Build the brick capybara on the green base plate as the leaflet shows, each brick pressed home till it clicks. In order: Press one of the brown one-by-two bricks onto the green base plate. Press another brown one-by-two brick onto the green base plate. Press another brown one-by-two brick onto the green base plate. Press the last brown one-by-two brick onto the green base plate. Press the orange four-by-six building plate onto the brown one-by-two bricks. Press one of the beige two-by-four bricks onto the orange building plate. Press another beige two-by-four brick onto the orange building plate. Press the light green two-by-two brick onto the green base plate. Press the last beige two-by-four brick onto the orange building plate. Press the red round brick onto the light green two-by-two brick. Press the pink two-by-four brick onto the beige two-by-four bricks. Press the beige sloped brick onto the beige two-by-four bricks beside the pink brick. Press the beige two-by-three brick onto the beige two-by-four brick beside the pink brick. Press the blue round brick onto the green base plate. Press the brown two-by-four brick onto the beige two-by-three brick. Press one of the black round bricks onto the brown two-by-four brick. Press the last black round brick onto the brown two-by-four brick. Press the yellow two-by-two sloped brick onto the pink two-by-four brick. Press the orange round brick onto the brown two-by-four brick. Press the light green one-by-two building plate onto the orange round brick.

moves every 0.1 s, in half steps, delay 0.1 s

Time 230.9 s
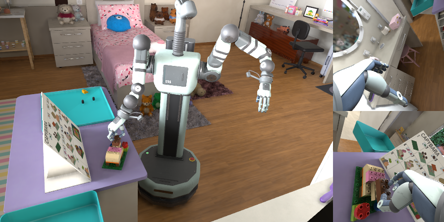C532 R449702500502600495424498435016t514519591i514559592m506537557r492535550e475600562 L629661531500600500514500599081t513510603i518411604m503410605r489410602e583582569

hold
hold
hold
hold
R499504503501500502500
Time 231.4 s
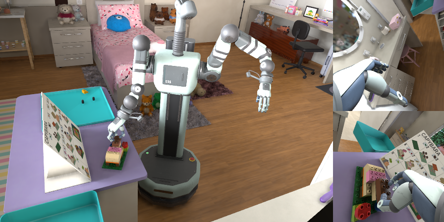C532 R450703500502600495424498435016t514519591i514559592m506537557r492535550e475600562 L629661531500600500514500599081t513510603i518411604m503410605r489410602e583582569

R500508500502500504500
R500514500504500505500
R500520500505498506500
R499524498t500503499i501495499
R497526499503500501500m500500499r500500499
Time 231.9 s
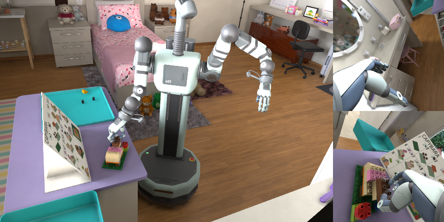C532 R450704500497600497425496434017t514519590i514559591m506537557r492535550e477602560 L629661532500600500514500599081t513510603i518411604m503410605r489410602e583582569

R497524499t500504499i501494499m500500498
R498526501r500501498
Rm500500498
Rr500501498
Rm500501498
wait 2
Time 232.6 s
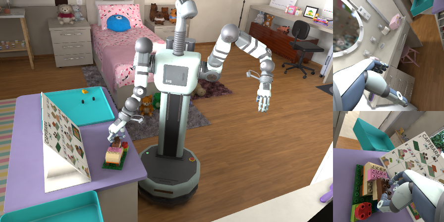C532 R450705500497600497424496435017t514519589i514559590m506538553r492536547e477603559 L629661532500600500514500599081t513510603i518411604m503410605r489410602e583582569

R498526501504500498500
R499528498505500496500
R499528498505498496500
R500530500505498496500
hold
hold
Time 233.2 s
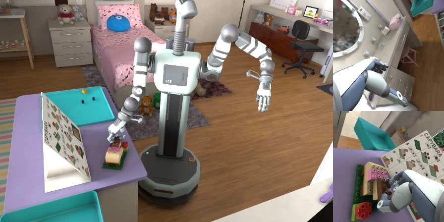C532 R450705500499600499424499434017t514519589i514559590m506538553r492536547e476603559 L629661532500600499514501599081t513510603i518411604m503410605r489410602e583582569

R498518501t500502500i500497500
R499508503t500500501i500499500
R499502503t500499500i500501500
R499498503
R499496503t500498500
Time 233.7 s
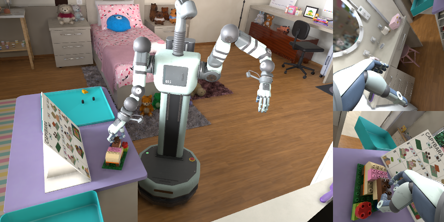C532 R449705500500600500425500434018t514518589i514559590m506538553r492536547e476602560 L629661531500600500514500599081t513510603i518411604m503410605r489410602e583583569

R499492503i500502501
R499482503
R495474504m500499504r500499503
R479470521500502500500t500500501i500501501m500500505r500499504
R460472541i499501501m500500505r500499504
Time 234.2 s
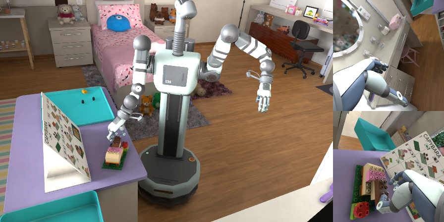C532 R449701500500600500425500434020t514517589i514561590m506538554r492536548e476600562 L629661531500600500514500599081t513510603i518411604m503410605r489410602e583582569

R439480562500506500500m500500505r500499504
R421492580500510500500t500499500r500499504
R411500589500512500500i500501500m499499503
R410504589500514500500r500500502
R412506590500516500500r500500501
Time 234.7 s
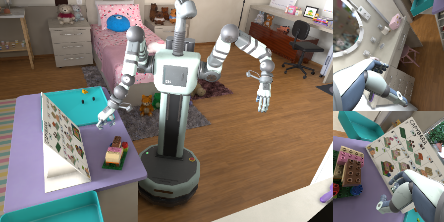C532 R432697518500600500420500440021t514516590i514562591m505537561r492534554e465591571 L629661531500600500514500599081t513510603i518411604m503410605r489410602e583582569

R412506590500514500500m500500501
R411504591501514502500
R411504593501516502500
R415506596498516501500
R418506599498514501500
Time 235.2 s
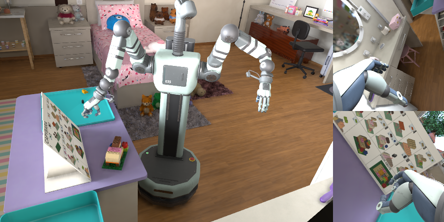C532 R408699543500600500412500452022t514516590i514563591m505537562r492534555e448588581 L629661531500600500514500599081t513510603i518411604m503410605r489410602e583582569

R422506601500514500500e447500552
R428508605500516500500e473502526
R436508608500516500500e488508499
R444508611501514502500e487514486
R450506614501514502500e475518494
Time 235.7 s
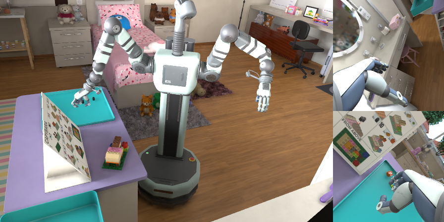C532 R387702572500600500406500465022t514516590i514563591m505537562r492534555e436589591 L629661531500600500514500599081t513510603i518411604m503410605r489410602e583582569

R457508620500516500500e463522506
R466510625500516500500e455524521
R474512623500514500500e448528531
R480520611500512500500e444536531
R483528594500510500500e443544529
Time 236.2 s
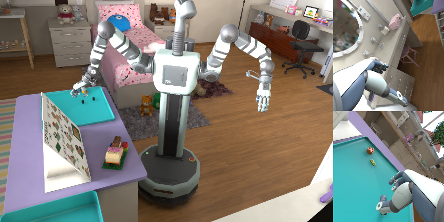C532 R377705605500600500403500478022t514516590i514563591m505537562r492534555e425595595 L629661531500600500514500599081t513510603i518411604m503410605r489410602e583582569

R488538568e448544531
R494542543
R497532521498502501500
R500520509
R503510501
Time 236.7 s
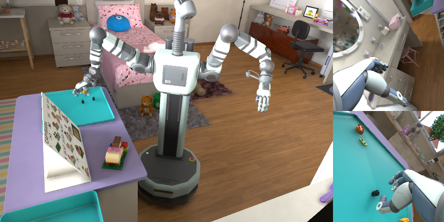C532 R374715621500600500402500482022t514516590i514563591m505537562r492534555e412606603 L628661531500600500514500599081t513510603i518411604m503410605r489410602e583582569

hold
hold
hold
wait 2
R503498501
R504498500
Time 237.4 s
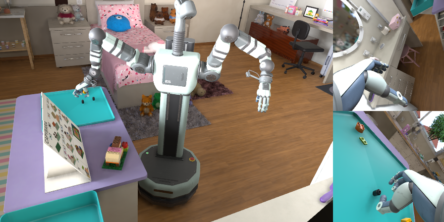C532 R374716621500600499401500483022t514516590i514563591m505537562r492534555e412607604 L628661531500600500514500599081t513510603i518411604m503410605r489410602e583582569

hold
hold
hold
R504508503t500503500i500497500
R504518503t500505500i500495500
R503528501
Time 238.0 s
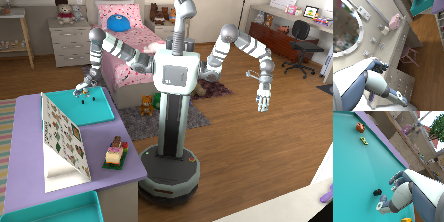C532 R374717621500600499401500483021t514516590i514562591m505537562r492534555e411607604 L629661531500600500514500599081t513510603i518411604m503410605r489410602e583582569

R503534501503500501500t500503500i500497500
R504528503t500501500i500499500
R501516502500500500500i501497499m500500499
R501506502t500499500i500499500m501500500
Rm501500500
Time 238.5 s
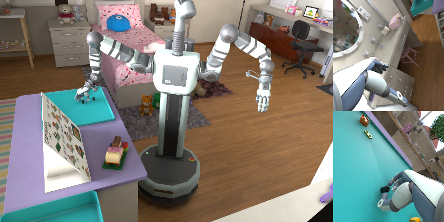C532 R375724621500600500401500483014t514521590i514557591m505537562r492534555e408612606 L628661531500600500514500599081t513510603i518411604m503410605r489410602e583582569

Rt500501500m500500501
hold
Ri500498500
Rt501504500i501495500
Rt501505500
Ri500495500
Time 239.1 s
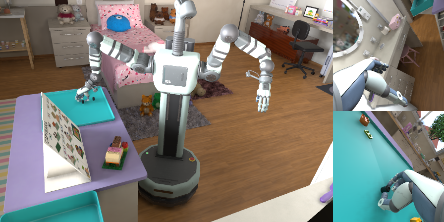C532 R375724621500600500401500483010t514523590i515554592m505537563r492534555e408613606 L628661531500600500514500599081t513510603i518411604m503410605r489410602e583582569

Ri500495500
Rt500499500i500499500
Rt500500499i501498499m500500499
Rt500503498i501496497m500500497r500500498
R503496501t500505498i501495497
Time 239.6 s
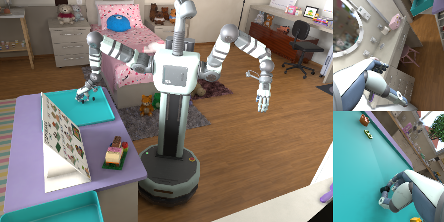C532 R375724621500600500401500483006t515525590i515551592m505537562r492534555e408613606 L628661531500600500514500599081t513510603i518411604m503410605r489410602e583582569

R503486501m500500497r500500498
R503470501t501506498i501495498m500500497r500500498
R502444495r500500498
R505422482500498500500i501494498m500500497r500500498
R512420450500494500500r500500498
